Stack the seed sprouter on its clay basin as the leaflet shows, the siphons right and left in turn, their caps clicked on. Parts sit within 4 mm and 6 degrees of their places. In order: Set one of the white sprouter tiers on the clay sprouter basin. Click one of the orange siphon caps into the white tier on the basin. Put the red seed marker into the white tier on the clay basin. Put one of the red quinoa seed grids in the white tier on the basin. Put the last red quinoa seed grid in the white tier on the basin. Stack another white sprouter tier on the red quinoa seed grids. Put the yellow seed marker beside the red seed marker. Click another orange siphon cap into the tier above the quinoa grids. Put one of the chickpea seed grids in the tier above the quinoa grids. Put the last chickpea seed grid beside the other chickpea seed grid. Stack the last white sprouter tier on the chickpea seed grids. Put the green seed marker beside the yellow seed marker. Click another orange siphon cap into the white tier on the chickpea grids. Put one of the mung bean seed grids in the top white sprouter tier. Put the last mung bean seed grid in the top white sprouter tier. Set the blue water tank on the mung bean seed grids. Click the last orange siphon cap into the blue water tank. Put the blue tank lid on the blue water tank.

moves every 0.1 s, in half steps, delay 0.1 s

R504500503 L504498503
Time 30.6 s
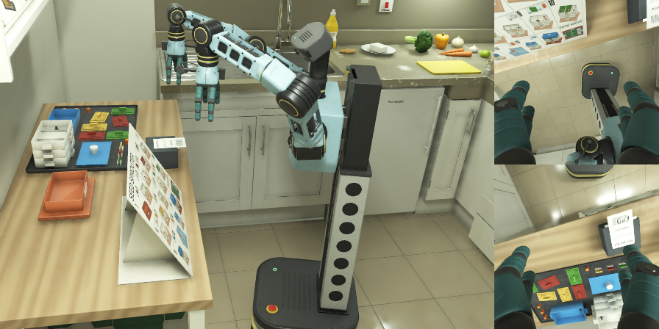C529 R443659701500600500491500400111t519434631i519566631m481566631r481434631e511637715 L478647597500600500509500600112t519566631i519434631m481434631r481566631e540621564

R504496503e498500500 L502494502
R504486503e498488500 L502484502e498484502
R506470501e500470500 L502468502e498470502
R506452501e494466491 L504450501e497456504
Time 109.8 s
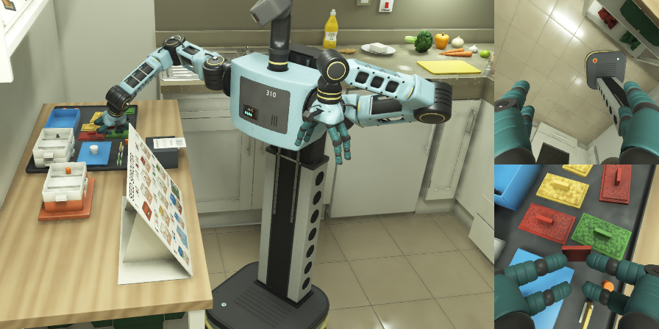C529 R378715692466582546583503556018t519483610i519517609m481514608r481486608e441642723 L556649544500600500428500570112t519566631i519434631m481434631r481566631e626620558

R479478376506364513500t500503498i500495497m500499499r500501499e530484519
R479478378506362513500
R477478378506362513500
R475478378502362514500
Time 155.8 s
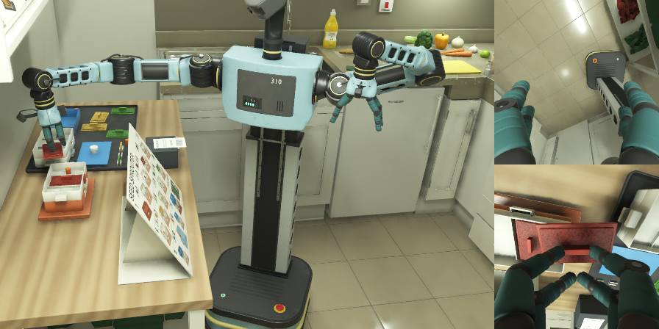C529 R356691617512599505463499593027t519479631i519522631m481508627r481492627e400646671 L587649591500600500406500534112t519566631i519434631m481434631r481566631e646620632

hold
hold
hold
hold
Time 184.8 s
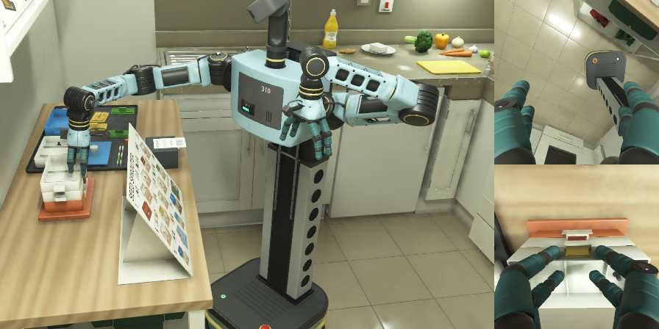C529 R378698595487599498517500401042t519472631i519531631m481526631r481474631e417653665 L545649550500600500436500577112t519566631i519434631m481434631r481566631e617621556

hold
R502480501m500501500r500499500
R502462506t500505500i500495500m500496500r500505500
R503442520
R506436544499500498500t500505500m500496500
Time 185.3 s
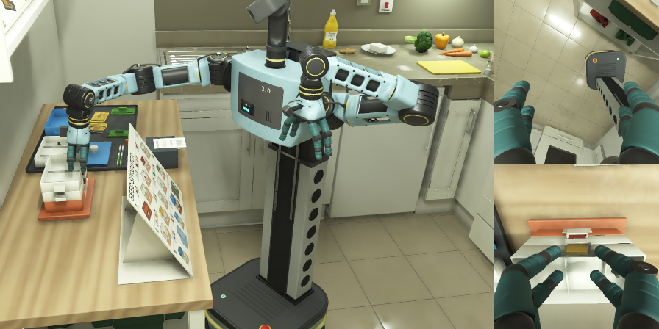C529 R378695595487599498517500401038t519475631i519529631m481525631r481475631e417652665 L545649550500600500436500577112t519566631i519434631m481434631r481566631e617621556

R509454587501502496500i500495500
R514478627501504496500i500495500
R516504657502504493500t500502500i500498500m500498500r500503500
R517520669502504493500t500501500i500498500m500499500r500500501
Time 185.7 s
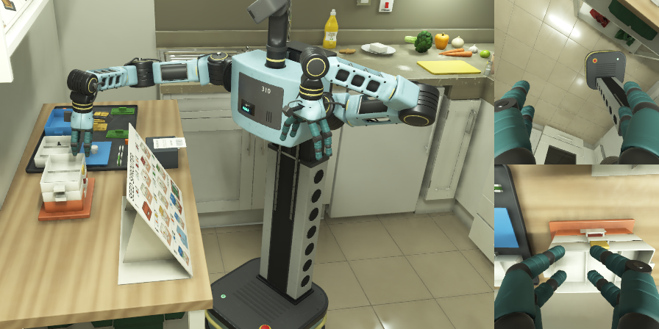C529 R379689608488599498516500401028t519478631i519523631m481522631r481479631e415650675 L545649550500600500436500577112t519566631i519434631m481434631r481566631e617621556

R518532673502504491500t500499500r500499500
R520542671502504491500t500499500r500499500
R521550668502504491500
R521556668502504491500
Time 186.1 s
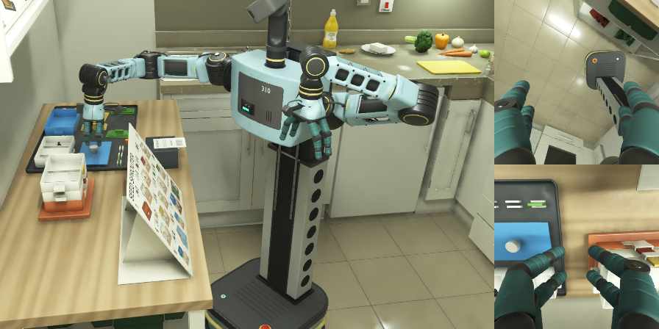C529 R382694634491600498514500401027t519478631i519522631m481521631r481479631e418651700 L545649550500600500436500577112t519566631i519434631m481434631r481566631e617621556

R521558668502504491500
R521558666502506491500
R521558666
R520558665502504493500
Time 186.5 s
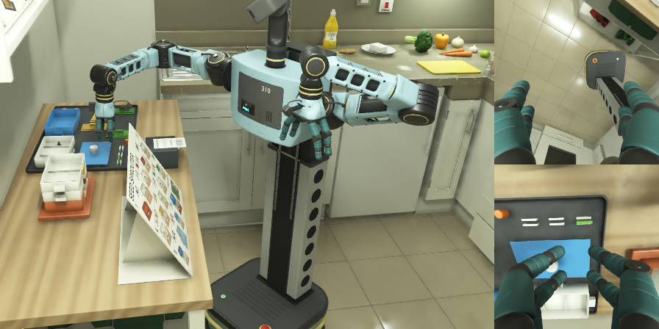C529 R385703659495600499512500401027t519478631i519522631m481521631r481479631e428646721 L545649550500600500436500577112t519566631i519434631m481434631r481566631e617620556

R520556663502504493500e580452573
R519554654502504493500
R516544628
R514532596501504496500
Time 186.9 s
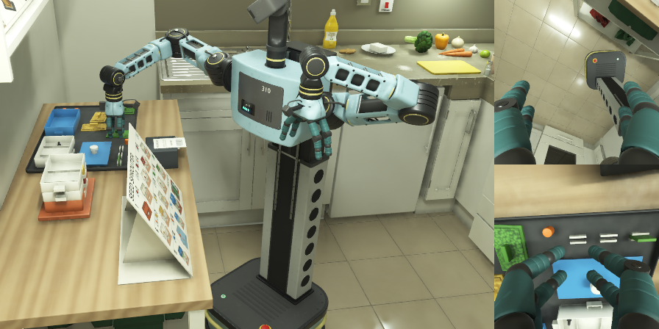C529 R387712684499600500510500400027t519478631i519522631m481521631r481479631e440638734 L545649550500600500436500577112t519566631i519434631m481434631r481566631e617620556

R508518558
R506508529
hold
hold
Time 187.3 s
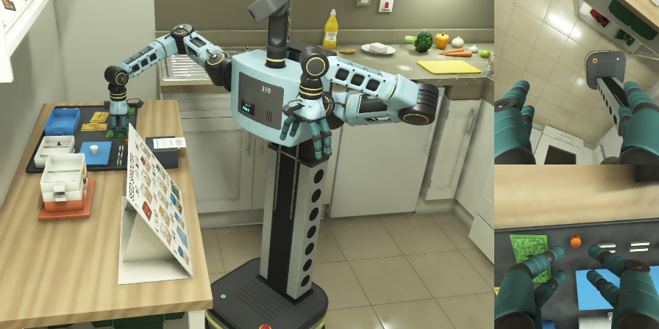C529 R388715693500600500508500400027t519478631i519522631m481521631r481479631e446635737 L545649550500600500436500577112t519566631i519434631m481434631r481566631e617620556

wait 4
R501498498
hold
hold
hold
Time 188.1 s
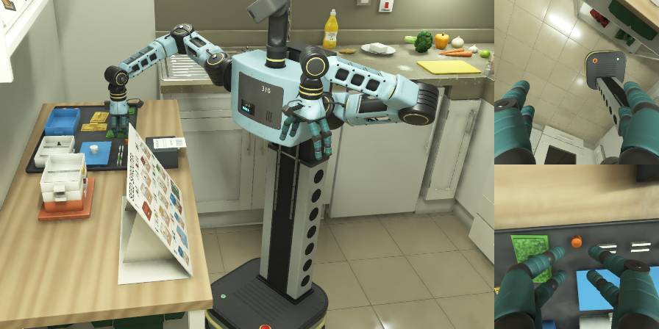C529 R388715693500600500508500400027t519478631i519522631m481521631r481479631e446635737 L545649550500600500436500577112t519566631i519434631m481434631r481566631e617620556

hold
R502512499
R502526501
R502536501
R502538501
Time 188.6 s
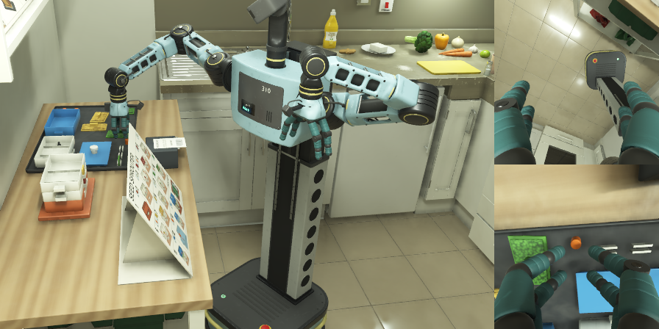C529 R388717693500600500508500400027t519478631i519522631m481521631r481479631e445636737 L545649550500600500436500577112t519566631i519434631m481434631r481566631e617620556

R502534499
R502530499
R502520499
R502512501
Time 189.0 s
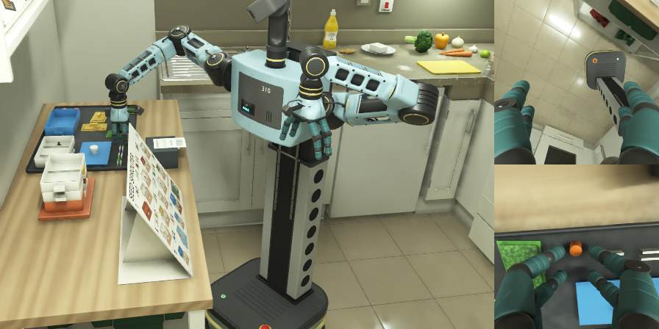C529 R388723693500600500508500400027t519478631i519522631m481521631r481479631e444637736 L545649550500600500436500577112t519566631i519434631m481434631r481566631e617620556

hold
Rt500505500i500496500m500496500r500505500
hold
Rt500505500i500496500m500496500r500505500
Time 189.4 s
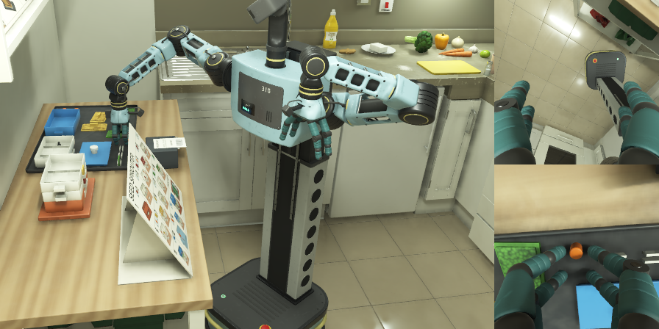C529 R389724693500600500508500400023t519481631i519520631m481520631r481481631e443637736 L545649550500600500436500577112t519566631i519434631m481434631r481566631e617620556

Rt500505500i500496500m500496500r500505500
Rt500505500i500496500m500496500r500505500
Rt500505500i500496500m500496500r500505500
Rt500501500i500501500m500496500r500505500
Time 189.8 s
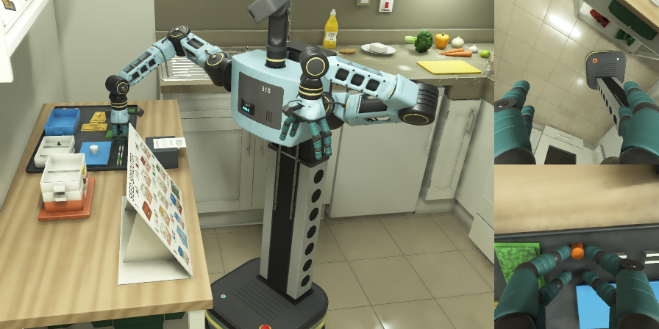C529 R389724693500600500508500400014t519486631i519516631m481515631r481486631e443637736 L545649550500600500436500577112t519566631i519434631m481434631r481566631e617620556

Rm500496501r500505500
Rm500496501r500505500
Rm500495500r500505500
Rm500494500r500505500
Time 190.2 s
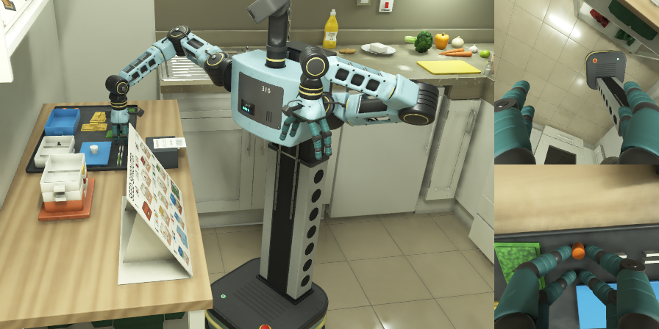C529 R389724693500600500508500400015t519487631i519518631m481510632r481492631e443637736 L545649550500600500436500577112t519566631i519434631m481434631r481566631e617620556

Rt500502499i500498499m500498499r500502499
Rt500508497i500489496m500490495r500510495
Rt500514494i500480492m500482489r500518489
Rt500516492i500476489m500477486r500523486
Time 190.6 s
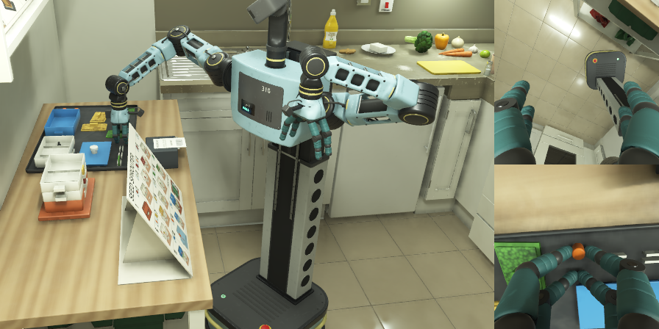C529 R388724693500600500508500400011t519489631i519516630m481507631r481495631e443637736 L545649550500600500436500577112t519566631i519434631m481434631r481566631e617620556

Rt500515493m500478487r500522487
hold
hold
R502480499
R502464499500496500500
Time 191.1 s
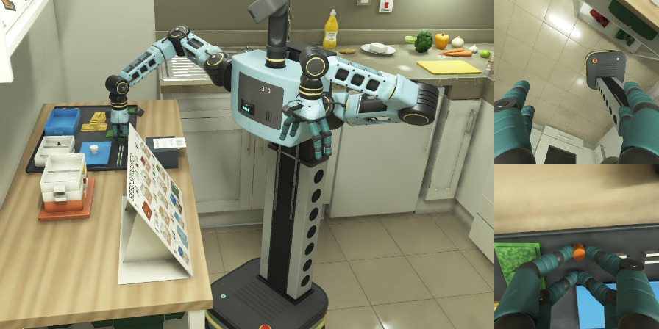C529 R388724693500600500508500400009t519490630i519516630m481506630r481496630e443637736 L545649550500600500436500577112t519566631i519434631m481434631r481566631e617620556

R502446491498480501500
R503438482500458500500
R506440467498428501500
R506444455499402498500e493512498
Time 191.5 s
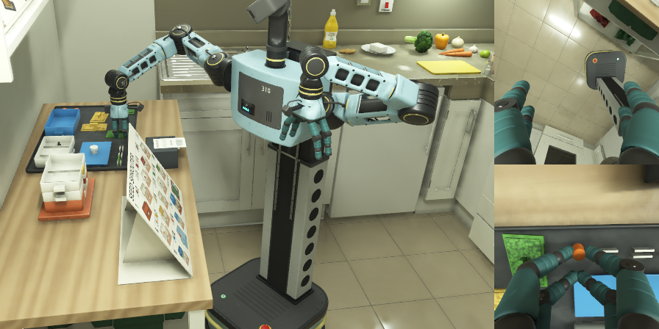C529 R389718692500600500516500401009t519490630i519516630m481506630r481496630e445636737 L545649550500600500436500577112t519566631i519434631m481434631r481566631e617620556

R508450446499382498500
R509454442499374498500
R509456442498372499500
R509458444498378499500
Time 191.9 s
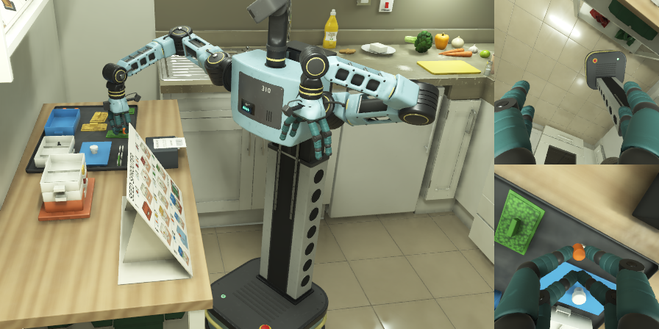C529 R389709685501600500567499425009t519490630i519516630m481506630r481496630e443637736 L545649550500600500436500577112t519566631i519434631m481434631r481566631e617620556

R508464454498400499500
R505472465500424500500
R503484481500454500500
hold
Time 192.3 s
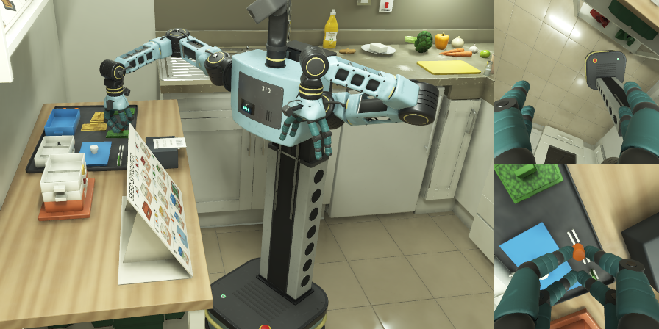C529 R390704677502600499597498474009t519490630i519516630m481506630r481496630e440639734 L545649550500600500436500577112t519566631i519434631m481434631r481566631e617620556

R503496497
hold
hold
hold
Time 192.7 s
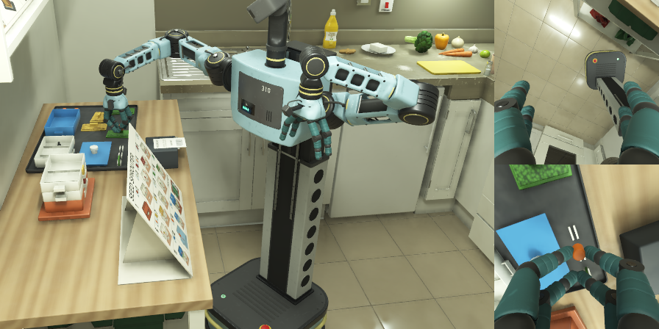C529 R391703676502600500599498484009t519490630i519516630m481506630r481496630e439639733 L545649550500600500436500577112t519566631i519434631m481434631r481566631e617620556

B500500501
B498498509
B495494523
Rt500513494i500476488 B492489540
B489485554
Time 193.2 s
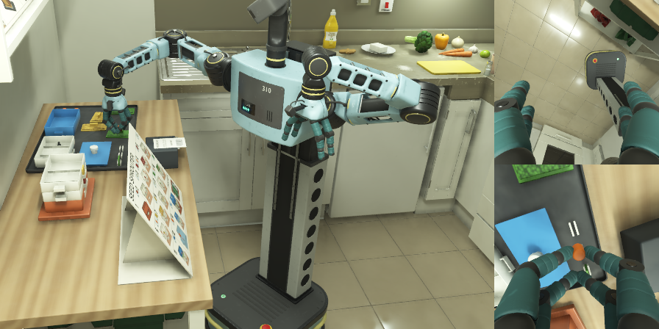C529 R390703672502600500599498487009t519490630i519516630m481506630r481496630e437639732 L548649551500600500433500575112t519566631i519434631m481434631r481566631e619620560

B487483564
B486482570
B486481571
B487482567
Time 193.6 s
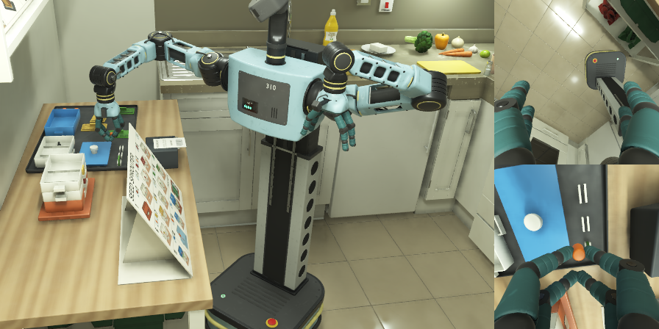C529 R387703655502600500600498504009t519490630i519516630m481506630r481496630e423639721 L564649564500600500421500562112t519566631i519434631m481434631r481566631e633620584

B488484559
B491488547
B494492532
B497496515
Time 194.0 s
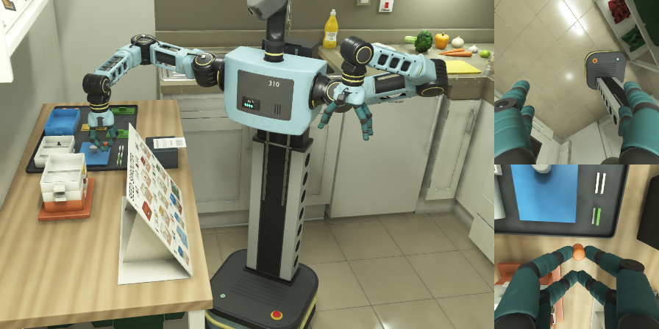C529 R387703637502600500598498522009t519490630i519516630m481506630r481496630e411639708 L577649578500600500412500547112t519566631i519434631m481434631r481566631e641620610

hold
hold
hold
hold
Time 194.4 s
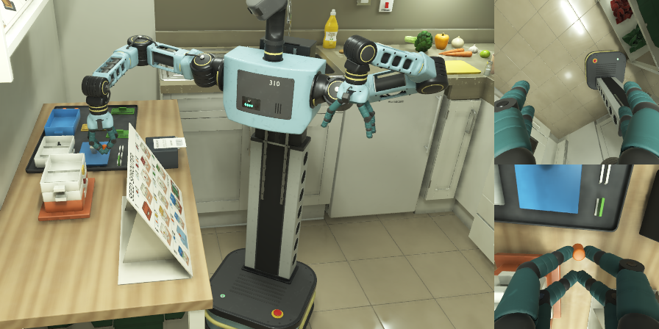C529 R387703634502600501597498524009t519490630i519516630m481506630r481496630e409639706 L579649580500600500411500545112t519566631i519434631m481434631r481566631e642620614

hold
R499488492500484500500
R495476479500464500500
R487456460500432500500
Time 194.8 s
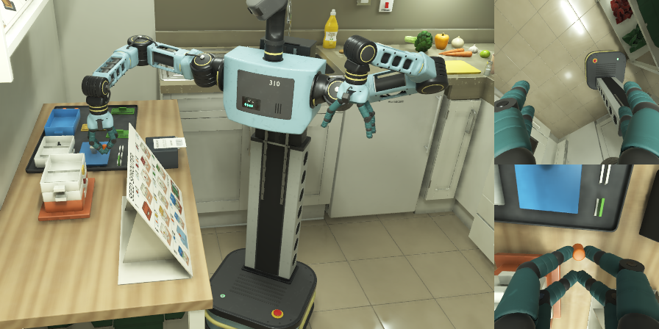C529 R387703634502600501597498526009t519490630i519516630m481506630r481496630e409639706 L579649580500600500411500545112t519566631i519434631m481434631r481566631e642620614

R482440441502402498500
R478430428502378498500
R475430420502366498500
R474444412502362500500
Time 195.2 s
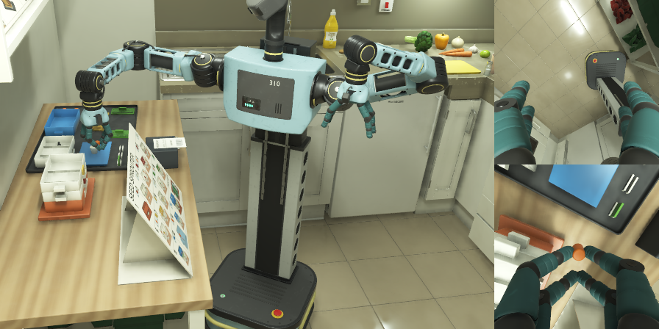C529 R385695626502600502576497564009t519490630i519516630m481506630r481496630e406642698 L579649580500600500411500545112t519566631i519434631m481434631r481566631e642620614

R473460407502360500500
R474478410502358502500
R477488418502358502500e493514406
R479496420501358504500
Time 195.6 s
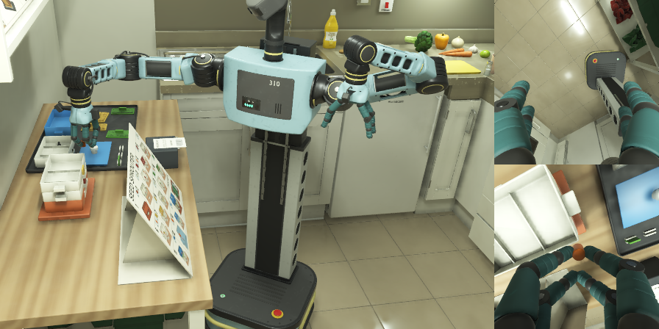C529 R380687612501600504513496599009t519490630i519516630m481506630r481496630e402648682 L579649580500600500411500545112t519566631i519434631m481434631r481566631e642620614

R477498420501358504500
R475500418501358504500
R475502418501358504500
R475504418501358504500
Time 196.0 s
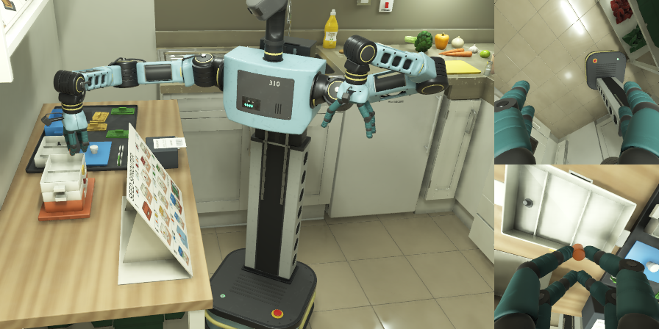C529 R376687600497600504441495581009t519490630i519516630m481506630r481496630e402649668 L579649580500600500411500545112t519566631i519434631m481434631r481566631e642620614

R475502418499358506500
R476506424499366506500
R479510434499382506500
R484524453499416504500
